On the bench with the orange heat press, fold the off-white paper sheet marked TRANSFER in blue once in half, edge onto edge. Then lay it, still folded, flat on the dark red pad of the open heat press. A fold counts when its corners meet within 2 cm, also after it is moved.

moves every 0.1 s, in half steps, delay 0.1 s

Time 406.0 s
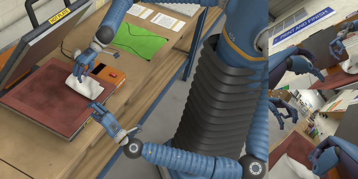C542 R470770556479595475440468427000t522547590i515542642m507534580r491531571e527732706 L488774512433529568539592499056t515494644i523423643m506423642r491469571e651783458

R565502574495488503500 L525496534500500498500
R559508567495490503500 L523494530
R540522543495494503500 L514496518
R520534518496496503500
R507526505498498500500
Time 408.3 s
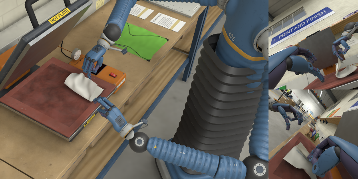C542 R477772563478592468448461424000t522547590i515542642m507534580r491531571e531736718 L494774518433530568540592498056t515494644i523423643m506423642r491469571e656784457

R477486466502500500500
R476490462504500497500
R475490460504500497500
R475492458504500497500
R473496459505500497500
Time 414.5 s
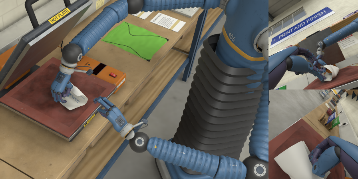C542 R452788538508599511444514418000t522547590i515543643m507534580r491531571e524720657 L494774518433530568540592498056t515494644i523423643m506423642r491469571e656784457

R500490502i500499500e503488483
R500488500i500499499e501476477
R500488500e501472475
R500486500i500499499
R500488502500502500500
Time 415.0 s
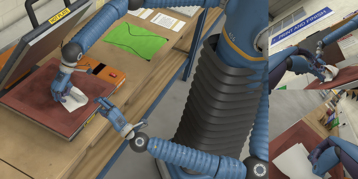C542 R452786537508599512444514418000t522547590i515542642m507534580r491531571e524713656 L494774518433530568540592498056t515494644i523423643m506423642r491469571e656784457

R502490502
hold
hold
R502496498498500502500
R501496494496500503500
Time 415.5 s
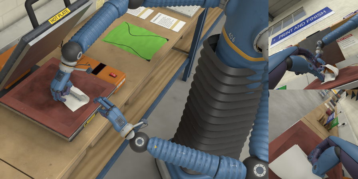C542 R452785537507599511443513419000t522547590i515542642m507534580r491531571e524713655 L494774518433530568540592498056t515494644i523423643m506423642r491469571e656784457

R502496491495500503500
R503496493495502503500
R501494494495502503500
R500494492495502503500
R502494489493500506500
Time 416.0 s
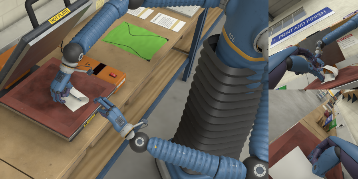C542 R451785534505600507442509419000t522547590i515542642m507534580r491531571e524713656 L494774518433530568540592498056t515494644i523423643m506423642r491469571e656784457

R501492487491500506500
R499492488489502508500
R499492488489502508500
R499492486489502508500
R499490486488502509500
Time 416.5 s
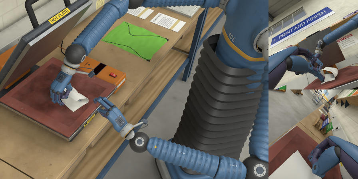C542 R450784529498600498441497419000t522547590i515542642m507534580r491531571e524713657 L494774518433530568540592498056t515494644i523423643m506423642r491469571e656784457

R499490486488502509500
R499492488488500509500
R503494493
R502496500
hold
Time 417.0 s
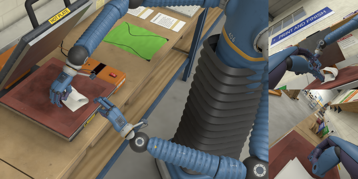C542 R450783526492599491441488420000t522547590i515542642m507534580r491531571e523714658 L494774518433530568540592498056t515494644i523423643m506423642r491469571e656784457

hold
R509474504493500504500
R514450507488500509500
R515438511486500509500
R514440509488500509500
R517442515486500511500
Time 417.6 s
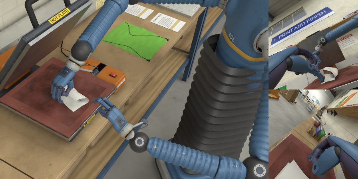C542 R451775526488598484442480421000t522547590i515542642m507534580r491531571e522710665 L494774518433530568540592498056t515494644i523423643m506423642r491469571e656784457

R523444524484500512500
R535462550484500510500
R548482572484498510500
R553496585486496509500
R555500587486496509500
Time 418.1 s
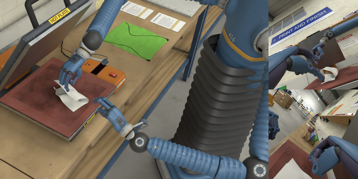C542 R458764534478593471445463425000t522547590i515542642m507534580r491531571e522709685 L494774518433530568540592498056t515494644i523423643m506423642r491469571e656784457

R554500585486498509500
R552502583488498509500
R547508578489498506500
R541518571489498506500
R525534552
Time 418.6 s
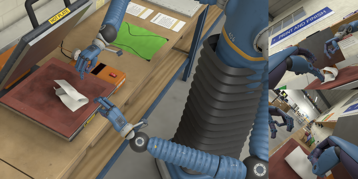C542 R473765557470586459450449430000t522547590i515542642m507534580r491531571e529726718 L494774518433530568540592498056t515494644i523423643m506423642r491469571e656784457

R509546535498498500500
R503552522
R500550518
R501528512
hold
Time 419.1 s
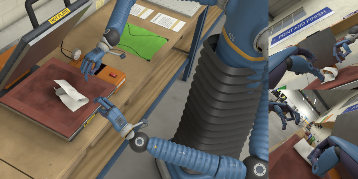C542 R475778565470585457452447430000t522547590i515542642m507534580r491531571e532735723 L493774519433530568540592498056t515494644i523423643m506423642r491469571e656784457

hold
hold
hold
hold
R502498500
hold
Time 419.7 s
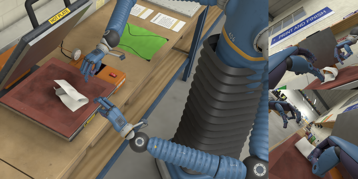C542 R475778565470585457452447430000t522547590i515542642m507534580r491531571e532735723 L494774518433530568540592498056t515494644i523423643m506423642r491469571e656784457

hold
hold
L475500509503502504500
L450504515506504507500
L438508517508504509500
L440510515508502509500
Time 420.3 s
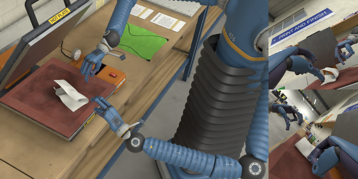C542 R475778565470585457452447430000t522547590i515542642m507534580r491531571e532735723 L487775520434526570537593500056t515494644i523423643m506423642r491469571e647788463

L442506516508502509500
L446504517506502509500
L457502519506500507500
R502496502 L468500523
L474498524502498502500
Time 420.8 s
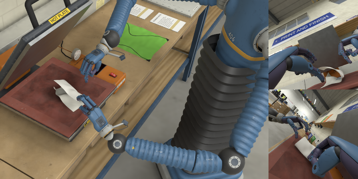C542 R475778565470585457452447430000t522547590i515542642m507534580r491531571e532735723 L473777524433517573531595505056t515494644i523423643m506423642r491469571e634792472

L477496525503498504500
L479498525
L477496525500498502500
L478496521502498502500
L478496523503500504500
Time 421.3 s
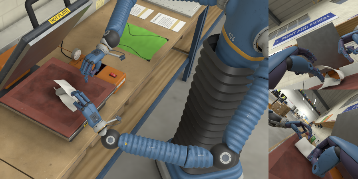C542 R475778565470585457452447430000t522547590i515542642m507534580r491531571e532735723 L466777531432514572528596508056t515494644i523423643m506423642r491469571e626794480

L482496520
L484494520
L485494517
L487492515
L487492515
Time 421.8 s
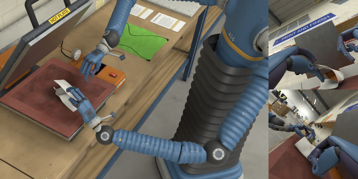C542 R475778565470585457452447430000t522547590i515542642m507534580r491531571e532735723 L460777536432513572527596509056t515494644i523423643m506423642r491469571e621794485

L487494517
L492496512
hold
hold
hold
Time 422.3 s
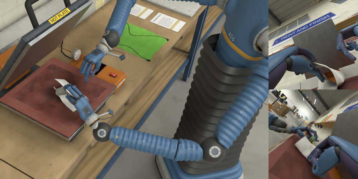C542 R474778565470585457452447430000t522547590i515542642m507534580r491531571e532735723 L458776539432513572527596509056t515494644i523423643m506423642r491469571e619794486

hold
hold
L502496500
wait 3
L498498502
L495498507500500498500
L494498511498500498500
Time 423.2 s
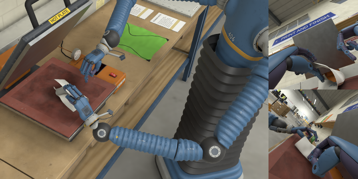C542 R475778565470585457452447430000t522547590i515542642m507534580r491531571e532735723 L457777539432513572528596509056t515494644i523423643m506423642r491469571e618794487

L494498509498500498500
L494498509498500498500
L494498509498500498500
L496498509497500496500
L495500507497502496500
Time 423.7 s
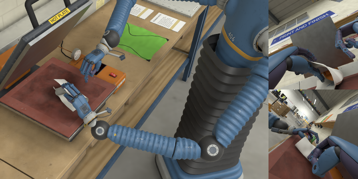C542 R474778565470585457452447430000t522547590i515542642m507534580r491531571e532735723 L455777541433516572530595507056t515494644i523423643m506423642r491469571e616793487

L497500507495502497500
L497502507495502495500
L499500504495502495500
L499500504495502495500
L499500504495502495500
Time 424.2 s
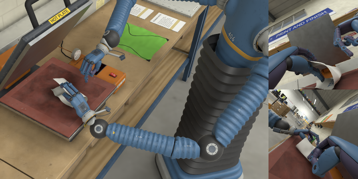C542 R475778565470585457452447430000t522547590i515542642m507534580r491531571e532735723 L454779543435521573533594502056t515494644i523423643m506423642r491469571e615790485

L496500503495502495500
L497502505495502495500t500501500
L499500504
L501500504497502496500
L500500502495502495500
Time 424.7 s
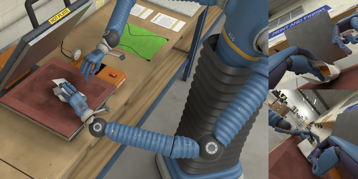C542 R474778565470585457452447430000t522547590i515542642m507534580r491531571e532735723 L453780544437526573537593498056t515494644i523423643m506423642r491469571e613786483

L500500502
L500500502497500496500
Lt500503500
Lt500503499
L502498500t500504499
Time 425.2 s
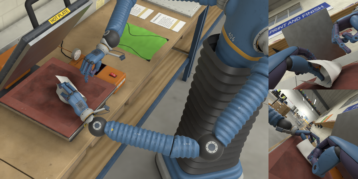C542 R475778565470585457452447430000t522547590i515542642m507534580r491531571e532735723 L453781544438530572540592496055t515492644i523423643m506423642r491469571e612784481

hold
hold
Lt499505499
L502498502498500500500
L502500502498502498500
Lt499506498
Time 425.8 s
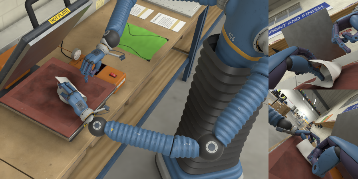C542 R475778565470585457452447430000t522547590i515542642m507534580r491531571e532735723 L453781544439531572540591495054t515492644i523423643m506423642r491469571e612783481

L504498499502500502500t499507498
L504496499503498504500
L505496497503498505500
L505496497505498505500t499507498
L505496497505498505500
